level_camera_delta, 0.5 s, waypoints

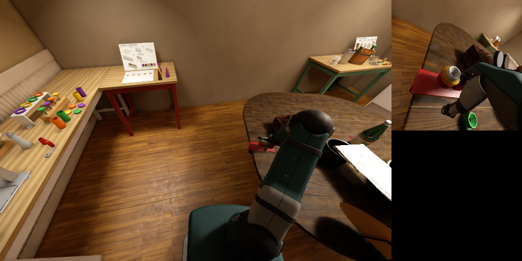R 509 764 551, 0 100 0, 57 0 82, 51, tips 15 4 124, 11 96 124, 6 44 74. Base. Camera 846, 0 74 68, 100 0 0

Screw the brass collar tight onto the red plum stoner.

R493500495499500500491t500500500i506484502m500500499 B500500501
